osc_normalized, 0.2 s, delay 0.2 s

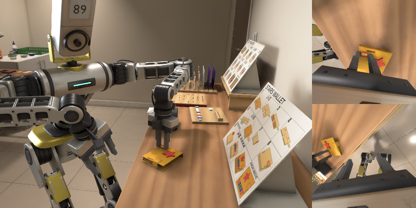R 412 -115 96, -4 42 -91, 7 -90 -42, 70. L 388 165 37, 0 0 -100, 100 8 0, 26. Base. Camera 990 -481 505, -67 67 -32, 71 71 1

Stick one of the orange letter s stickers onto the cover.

[0.000, 0.000, 0.000, 0.000, 0.000, 0.000, -0.28, 0.000, 0.000, 0.000, 0.000, 0.000, 0.000, 0.53, 0.000, 0.000, 0.000]
